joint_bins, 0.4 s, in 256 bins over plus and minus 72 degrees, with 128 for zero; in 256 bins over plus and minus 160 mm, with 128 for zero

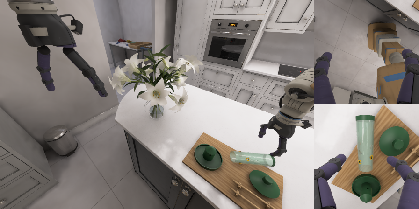R joints 109 27 -135 61 -69 27 -59, 489 -403 172, 0 -9 -100, -100 -4 1, 76, tips 0 -47 146, 0 46 146. L joints 166 19 -135 96 -84 67 -130, 312 265 479, 0 0 -100, 0 -100 0, 126, tips 0 75 146, 0 -74 147. Torso joints 651. Base. Camera 101 15 624, 78 15 -61, 19 -98 0

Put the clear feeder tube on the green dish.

109 131 134 104 131 124 107 153 128 128 128 128 128 128 128 128 128 128 128 128 128 255 128 128 128 128 128 128 128 128 128 128
